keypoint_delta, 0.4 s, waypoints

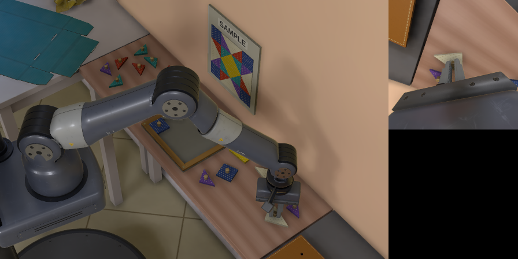R 203 1473 978, 0 100 -1, -99 0 14, 9. Base. Camera 1496, -1 76 65, 100 1 0

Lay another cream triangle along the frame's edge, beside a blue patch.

R493470507492501501510501501
